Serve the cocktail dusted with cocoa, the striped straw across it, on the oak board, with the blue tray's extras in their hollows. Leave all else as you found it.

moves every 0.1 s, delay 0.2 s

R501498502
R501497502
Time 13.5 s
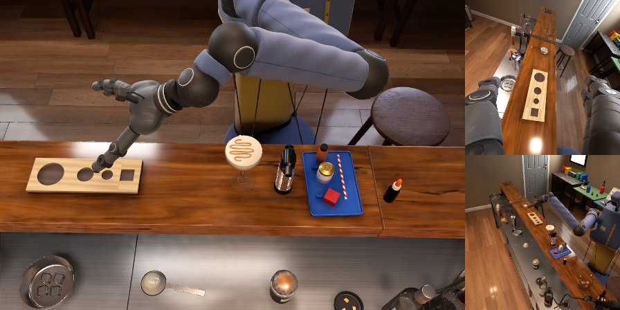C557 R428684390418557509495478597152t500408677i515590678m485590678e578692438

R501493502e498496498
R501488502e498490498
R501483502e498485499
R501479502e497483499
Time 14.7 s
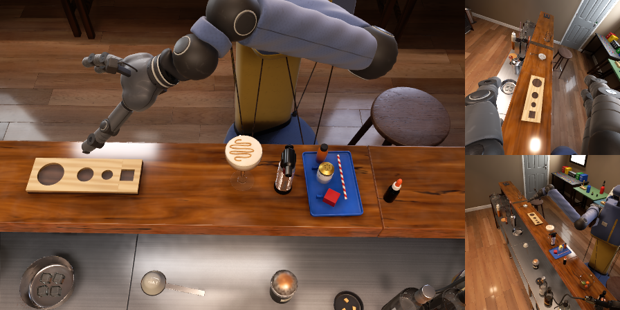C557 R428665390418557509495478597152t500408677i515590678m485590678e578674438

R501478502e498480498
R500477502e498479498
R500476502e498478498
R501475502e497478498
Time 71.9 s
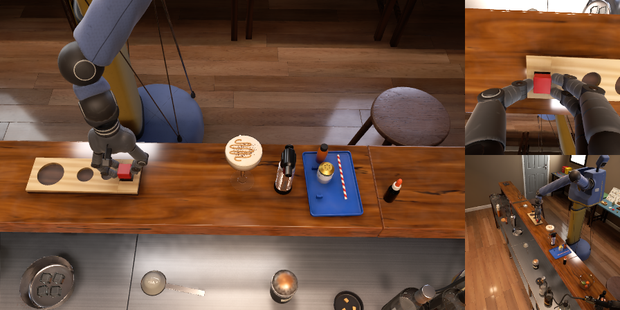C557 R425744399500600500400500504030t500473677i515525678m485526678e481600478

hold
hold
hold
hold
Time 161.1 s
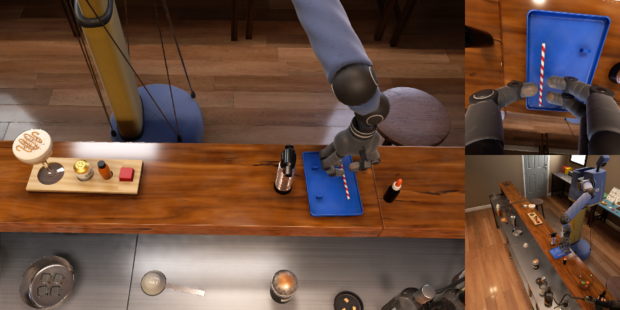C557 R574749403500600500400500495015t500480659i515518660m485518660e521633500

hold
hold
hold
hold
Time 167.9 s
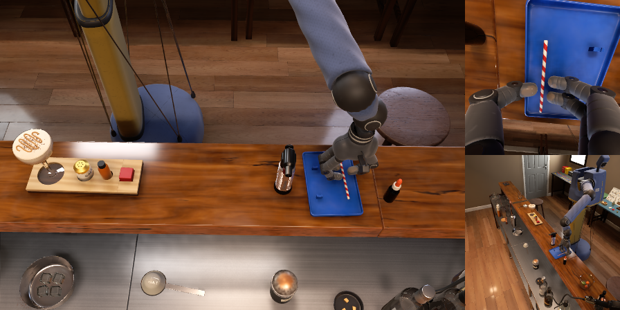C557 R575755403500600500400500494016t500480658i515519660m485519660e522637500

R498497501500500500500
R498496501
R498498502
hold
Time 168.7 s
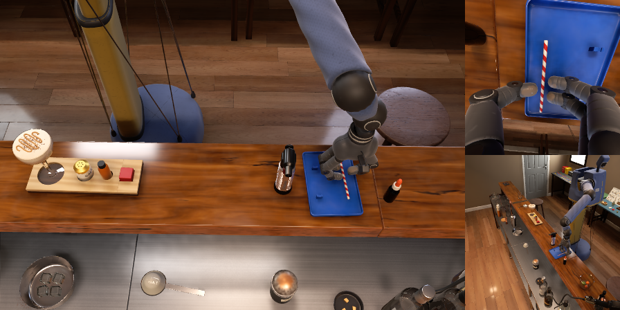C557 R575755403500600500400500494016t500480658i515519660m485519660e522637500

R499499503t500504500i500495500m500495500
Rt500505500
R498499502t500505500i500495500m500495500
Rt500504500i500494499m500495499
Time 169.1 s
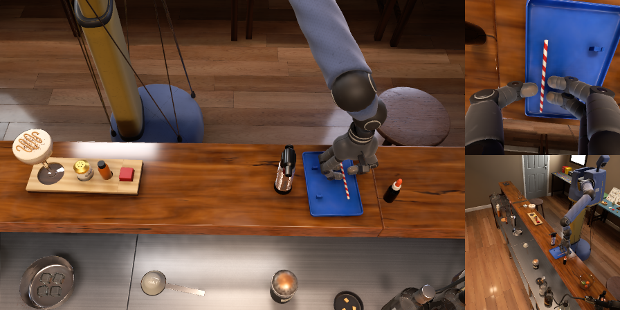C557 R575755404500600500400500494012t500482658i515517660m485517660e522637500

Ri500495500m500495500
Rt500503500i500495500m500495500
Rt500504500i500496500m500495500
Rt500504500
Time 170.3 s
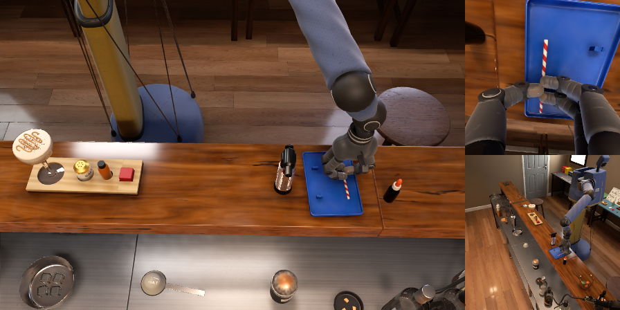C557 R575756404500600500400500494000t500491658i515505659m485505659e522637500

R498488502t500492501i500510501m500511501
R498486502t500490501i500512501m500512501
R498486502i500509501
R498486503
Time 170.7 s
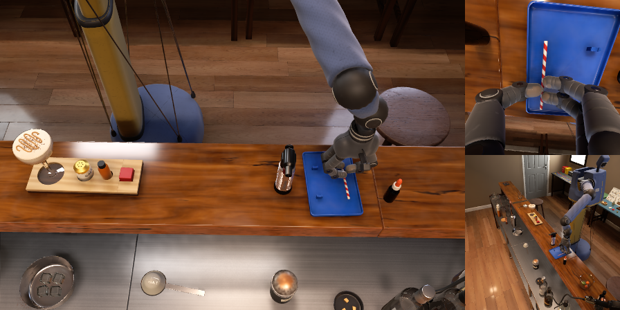C557 R575753403500600500400500494003t500486658i515511660m485512660e522636500

R498489502
R498494502
hold
hold
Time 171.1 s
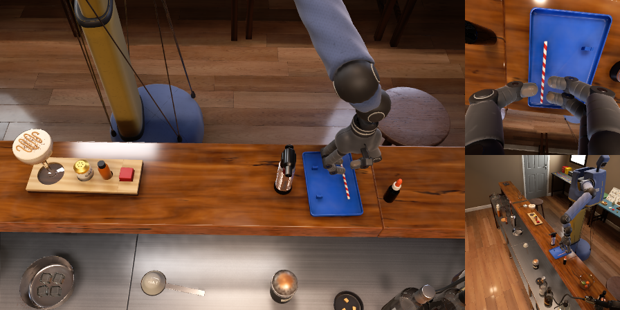C557 R575748404501600500400500494015t500480658i515518660m485518660e522632501

hold
hold
R498498502
hold
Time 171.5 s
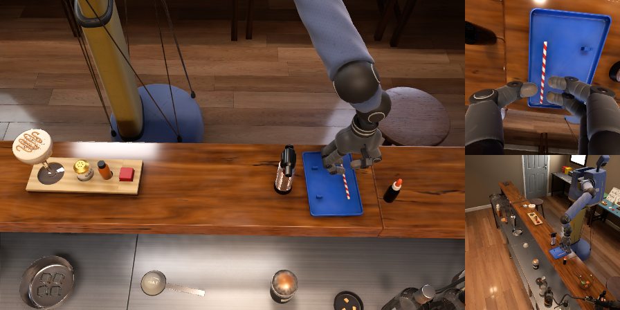C557 R575748403500600500400500494016t500480658i515518660m485518660e522632501

hold
R498503498
R497507495
R496510496
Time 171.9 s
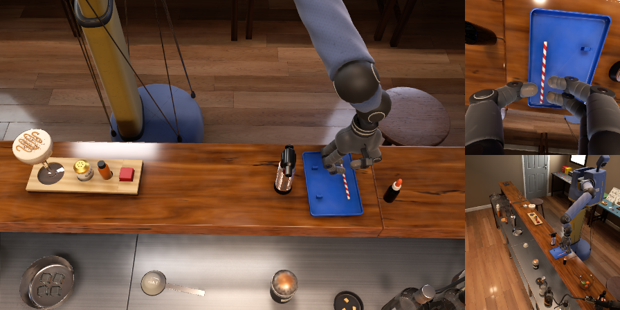C557 R575748403500600500400500494016t500480658i515518660m485518660e521632501

R498510499500499500500
R498509501
R497507502
R497505503
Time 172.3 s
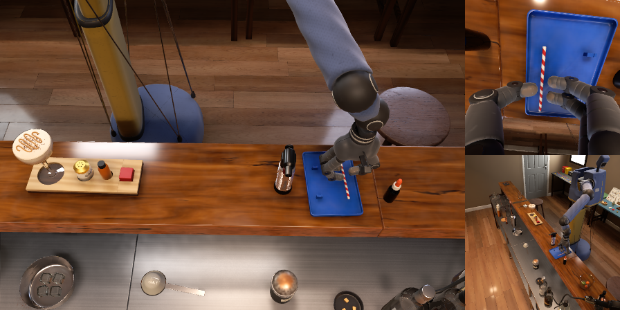C557 R575753401500600500400500494016t500480658i515518660m485518660e520636498

R497503503
R496501502
R495500502
R494500501
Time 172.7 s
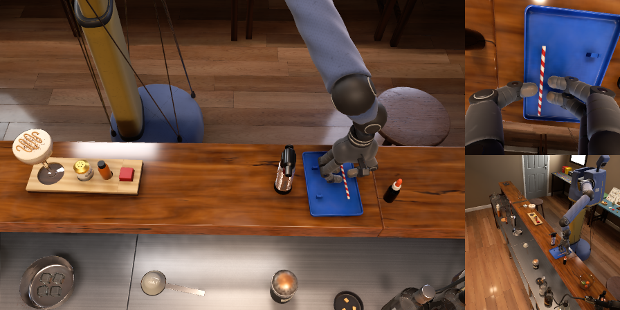C557 R574756401500600500400500494016t500480658i515518660m485518660e521638498

R494499501
R493499499
R493499498
R493499497
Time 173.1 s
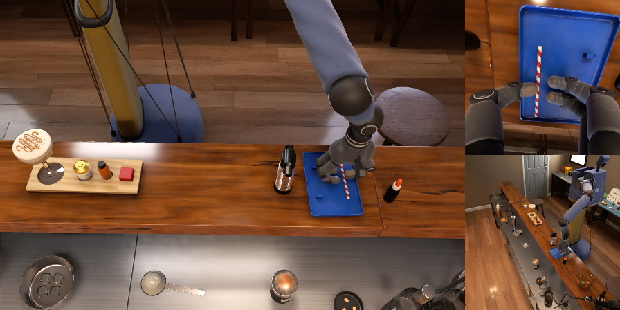C557 R572756401500600500400500494016t500480658i515518660m485518660e521638498

R493498497
R493498497
R494498498
hold
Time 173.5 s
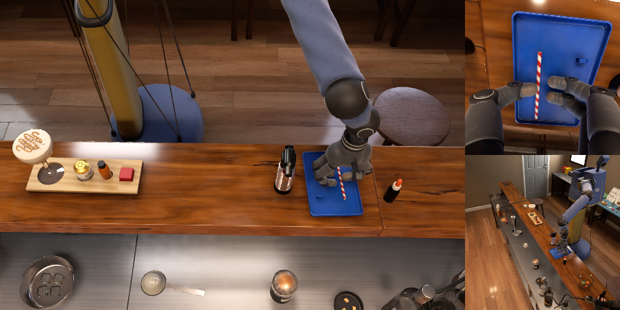C557 R570756398500600500400500494016t500480658i515518660m485518660e520638497

hold
hold
hold
hold
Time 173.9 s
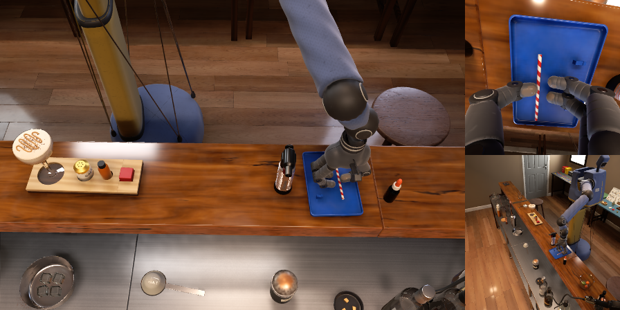C557 R569756398500600500400500494016t500480658i515518660m485518660e519639496

hold
R498499502
R498500502500501500500
R498501502
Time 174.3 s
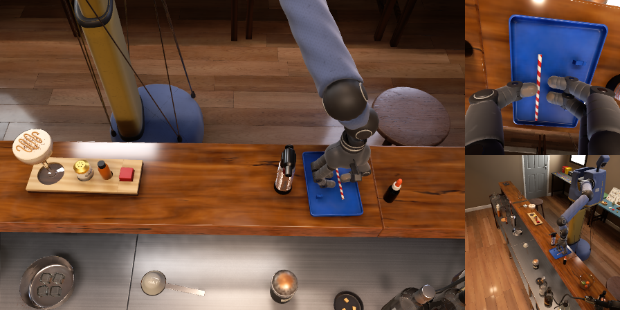C557 R569756398500600500400500494016t500480658i515518660m485518660e519639496

R498501502
R498501502
R498497502
Rm500501500
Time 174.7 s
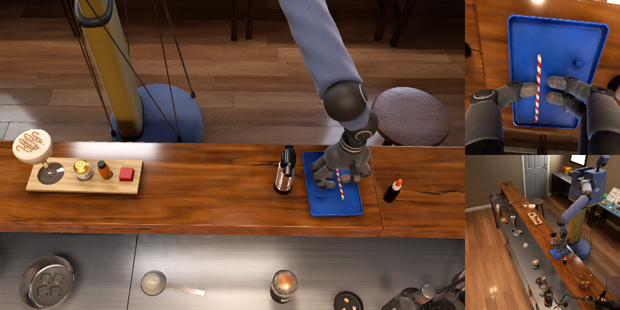C557 R569757398500600500400500495015t500480658i515518660m485518660e519639495

hold
hold
hold
hold
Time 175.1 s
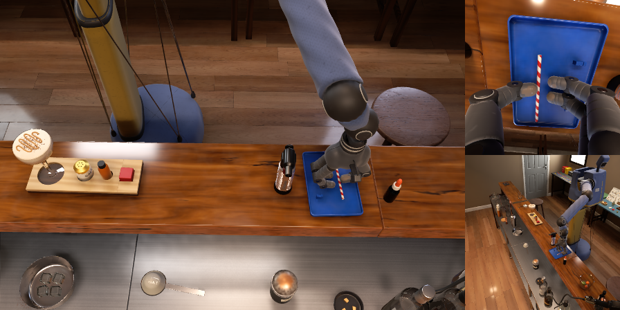C557 R569757397500600500400500495016t500480658i515518660m485519660e519639495

hold
R498499503
Rt500503500i500496500m500496500
Rt500505500i500495500m500495500
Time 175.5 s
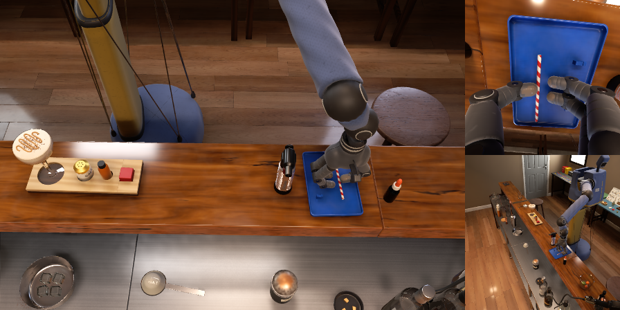C557 R569757397500600500400500495016t500480658i515518660m485519660e519639495

Ri500495500m500495500
Rt500504500i500495500m500495500
Rt500503500i500495500m500495500
Rt500503500i500495500m500495500
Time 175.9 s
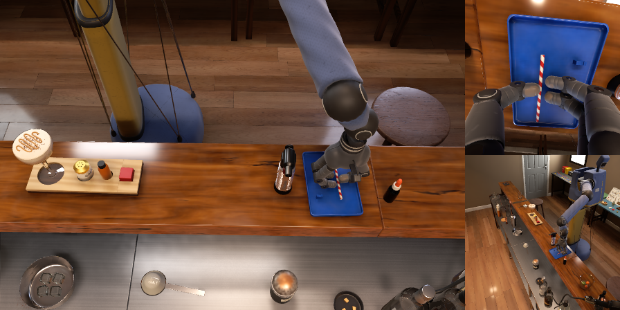C557 R569757398500600500400500495007t500485658i515513660m485514660e519639496

R498499502t500504500i500495500m500495500
Rt500504500m500496500
R498500502t500500499i500499500m500500499
Rt500501498i500498498m500499498
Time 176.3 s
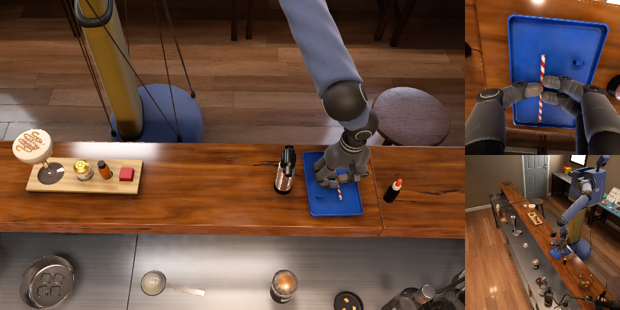C557 R569757398500600500400500495000t500488659i515508661m485509660e519639496

Rt500502498m500498498
Rt500503498
hold
Ri500497499
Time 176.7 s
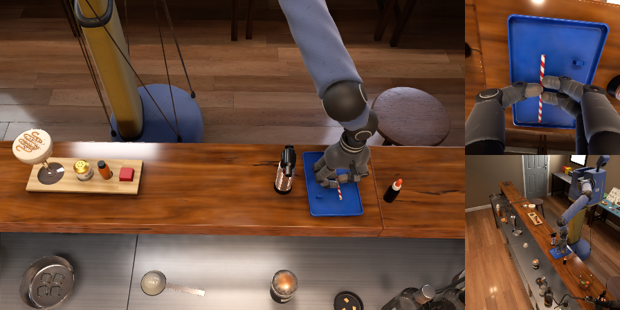C557 R569757398500600500400500495000t500487658i515508660m485509659e519639495

hold
hold
R498496503
R498492503
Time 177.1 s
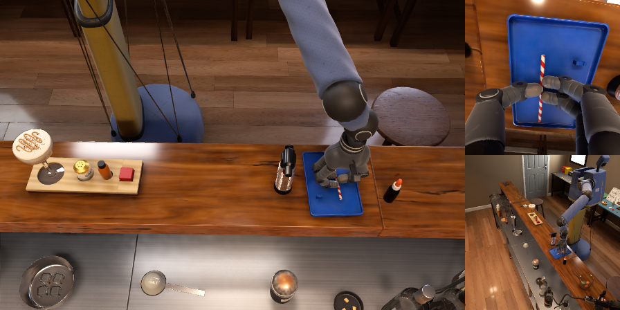C557 R569757398500600500400500495000t500487658i515508660m485509659e519639495

R498490502
R498490502
hold
hold
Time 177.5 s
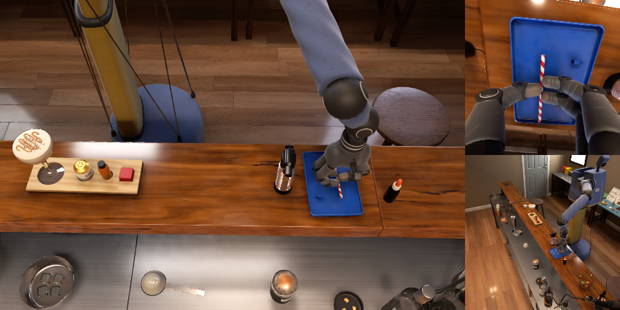C557 R569754398500600500400500495000t500487658i515508660m485509660e519638496

hold
hold
R498489502
R498479503499500500500
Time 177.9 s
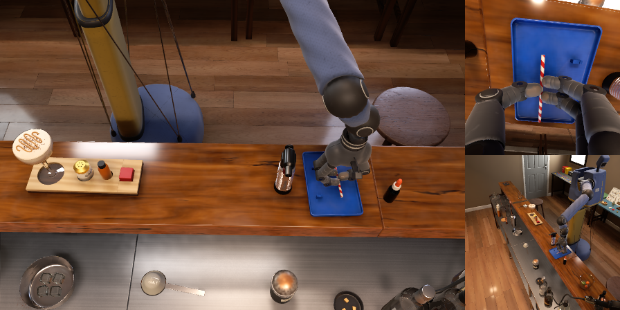C557 R569754398500600500400500495000t500487658i515508660m485509660e519637496

R497466505494500500500
R496458508489501499500
R495459510486503499500e524476549
R494465509484504500500e521478550
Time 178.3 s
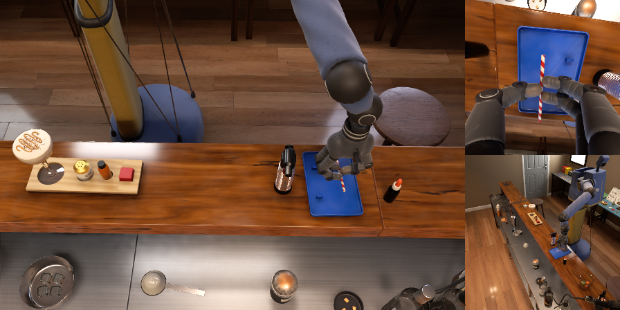C557 R569744398501600494400500495000t500487658i515508660m485509660e522631501

R492469506483504501500e519482551
R490470505482504501500e517485553
R484469506480505501500e519492560
R478467508478505501500e523506567
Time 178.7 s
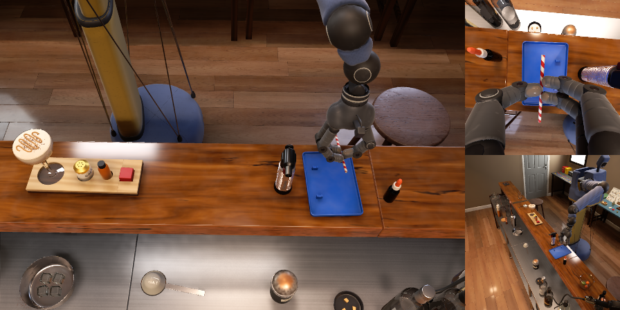C557 R566729400500596472400500500000t500487658i515508660m485509660e532618527

R473465510477506502500e523516569
R461464510477507502500
R448465508478507503500
R440470505482506503500
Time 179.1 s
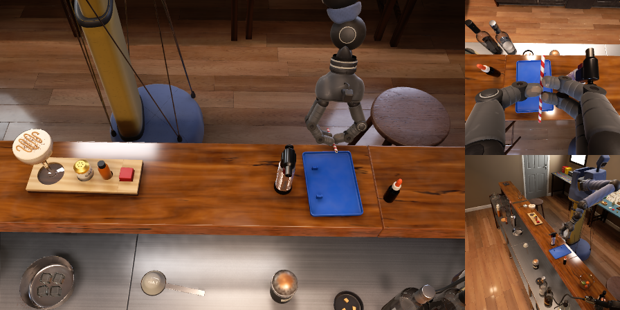C557 R557715403496583444400501508000t500487658i515508660m485509660e541616556

R436476503487506502500e507518526
R434480501491505502500e503509512
R434482500494505502500e502506504
R435483501496505502500e501503497
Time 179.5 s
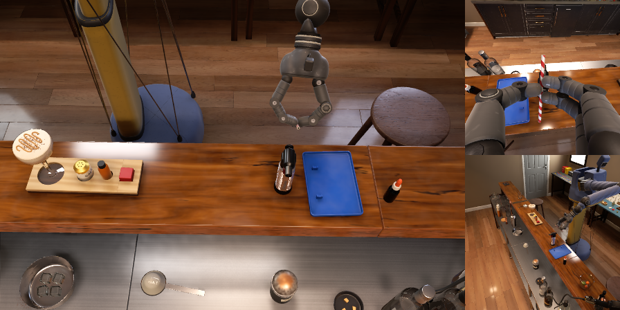C557 R531702405489568427401501516000t500487658i515508660m485509660e545622576

R434485502498505501500e499497490
R434486501499504500500e497492483
R433488500501504500500e495488476
R432489498502504500500e492484470
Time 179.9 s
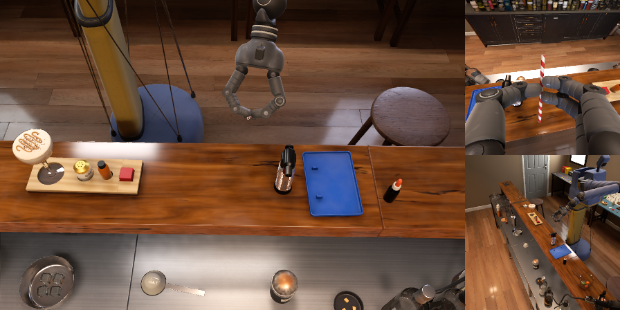C557 R503696405483564425402500522000t500487658i515508660m485509660e545621576

R433491498504504500500e489480465
R433491498505504499500e486477460
R433491497506504498500e482474455
R433493497508504498500e476471450
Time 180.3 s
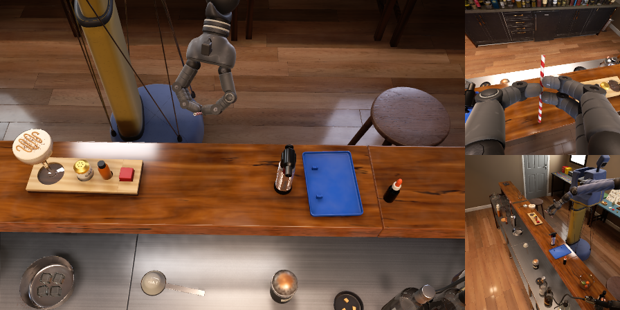C557 R475692405480567429404500527000t500487658i515508660m485509660e541612565

R432494497509505498500e471469447
R432495496510505497500e465469443
R433496495512504496500e459470440
R432498495513504496500e453472437
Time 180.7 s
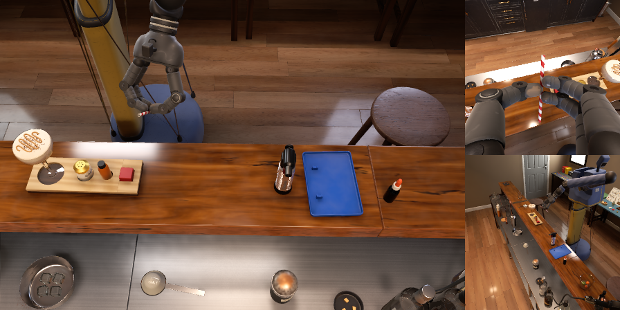C557 R446691404479576439406500533000t500487658i515508660m485509660e530598545

R432499494514504495500
R432500494516504494500
R434502494516504493500
R440504494515504493500e436489442
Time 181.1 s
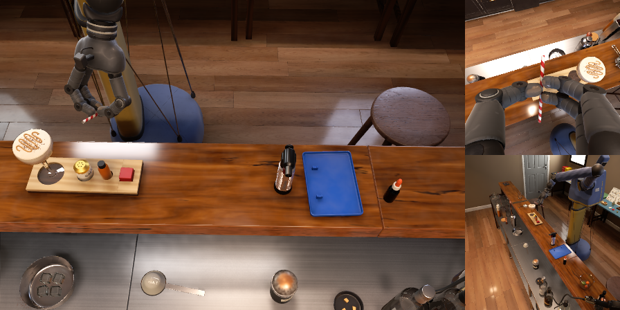C557 R417691402482588456408500538000t500487658i515508660m485509660e509584520

R446504494515504494500e436493447
R450505495514504494500e437498451
R453508495513503494500e443512449
R455511495512503494500e452531444
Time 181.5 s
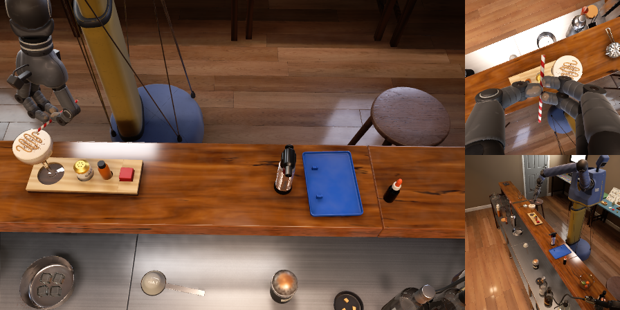C557 R393693400490597479410500543000t500487658i515508660m485509660e481577496

R461515495511503495500e459539447
R469521496509502496500e461531458
R481521499505501497500e471520474
R492516502
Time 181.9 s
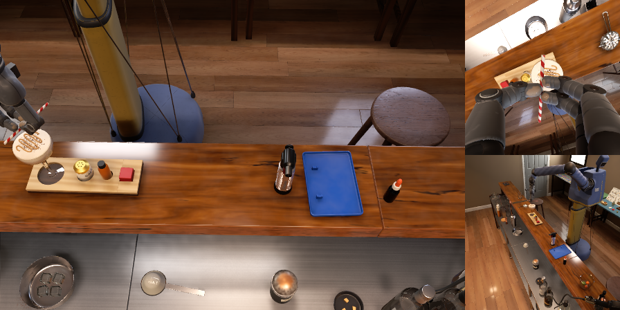C557 R375700398498600497412500547000t500487658i515508660m485509660e461586476

R499508504
R501501503500500500500
hold
hold
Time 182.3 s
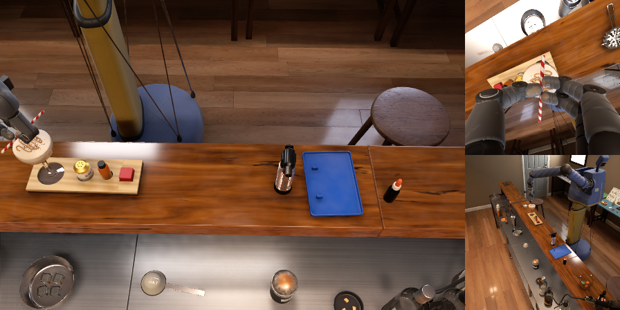C557 R372706398500600500412500548000t500487658i515508660m485509660e454591469

hold
hold
R500498501
R501498500
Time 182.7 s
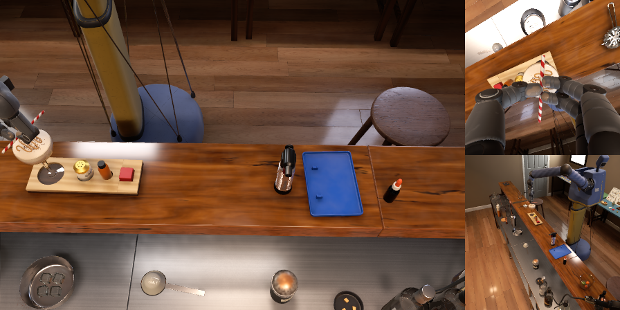C557 R372707398500600500412500548000t500487658i515508660m485509660e453591469

hold
hold
hold
hold
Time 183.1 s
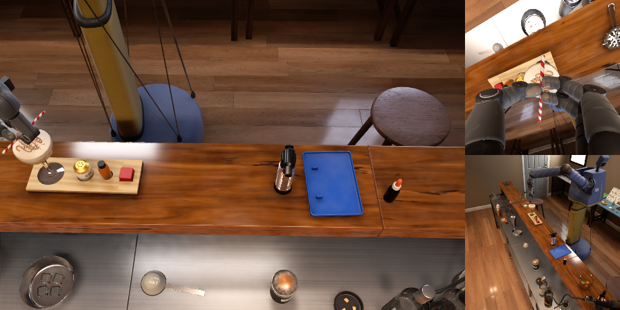C557 R372706398500600500412500548000t500487658i515508660m485509660e454591469

R499499502
hold
hold
hold
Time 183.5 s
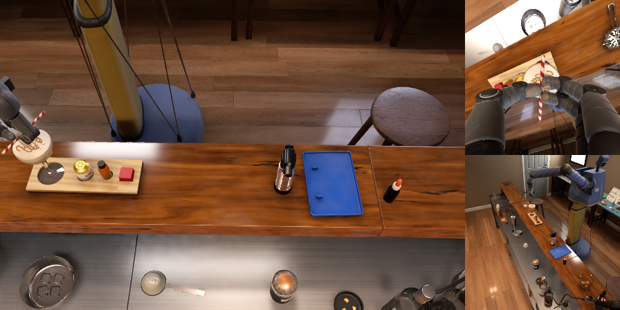C557 R372707398500600500412500548000t500487658i515508660m485509660e454591469

R499506501
R499514501500501500500
R499518502
R499516502
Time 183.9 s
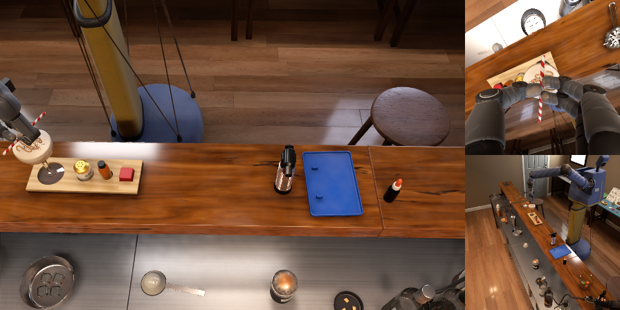C557 R372709398500600500412500548000t500487658i515508660m485509660e454592469

R499511502
R499507502
R499505502
R499505502
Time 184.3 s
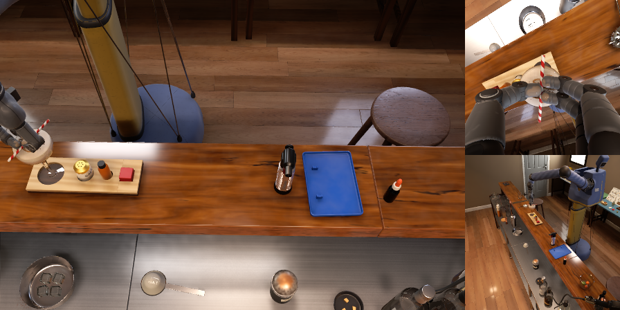C557 R372715398500600500413500548000t500487658i515508660m485509660e454595467

hold
R500500501
hold
hold
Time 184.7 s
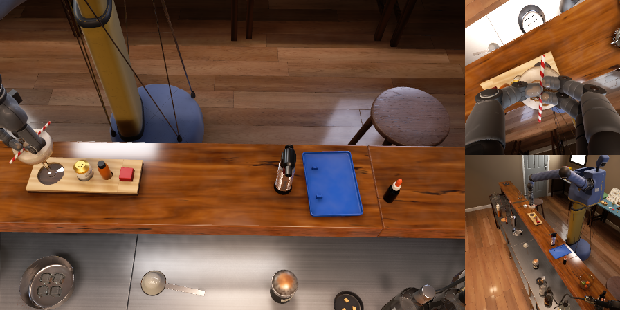C557 R372717398500600500413500549000t500487658i515508660m485509660e454597466

hold
hold
Rt500501499i500499499m500499500
Rt500501500i500499500m500499500
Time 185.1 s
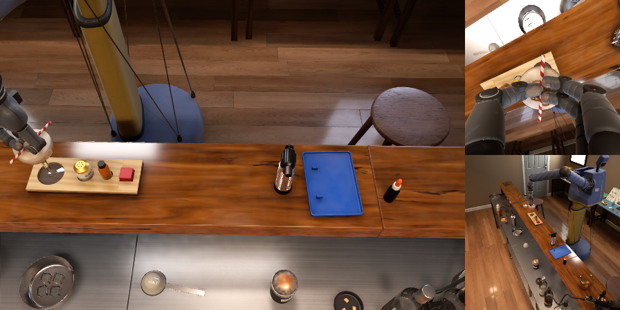C557 R372717398500600500413500549000t500487658i515508660m485509660e454597466

Rt500498500i500502500m500502500
Rt500497500i500503500m500503500
Rt500495500i500505500m500505500
Rt500495500i500508500m500507500
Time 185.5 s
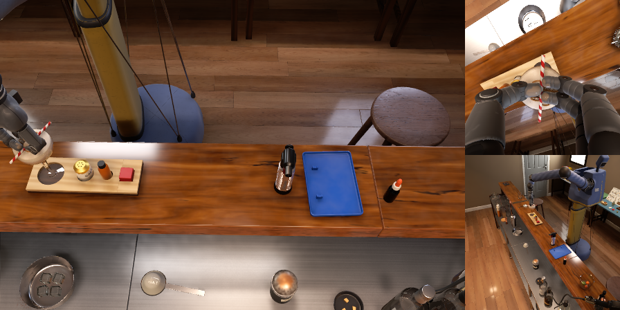C557 R372717398500600500413500549000t500487658i515509660m485509660e454597466

Rm500506500
hold
hold
hold
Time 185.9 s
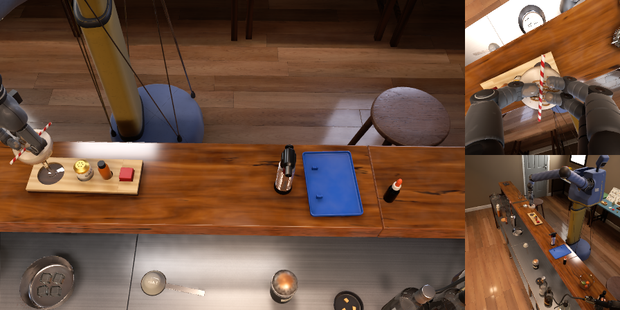C557 R372717398500600500413500549012t500481658i515516660m485516660e454597466

Rm500501500
hold
hold
R499489501
